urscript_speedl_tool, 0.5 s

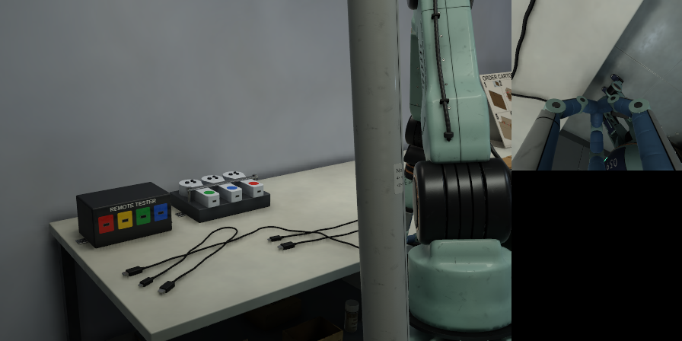R 329 498 1131, -11 99 2, 59 8 -80, 0, tips 0 -4 134, 6 4 135, -6 3 133. Base. Camera 525, 0 29 96, 100 -1 0

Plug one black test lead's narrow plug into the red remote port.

speedl(in_tool([-0.136, 0.027, 0.007, -0.15, -0.17, -0.03]), a=5)
rq_move(191)
set_thumb([0.000, 0.000, 0.000])
set_index([0.000, 0.000, 0.000])
set_middle([0.000, 0.000, 0.000])
set_base([0.000, 0.000, 0.000])
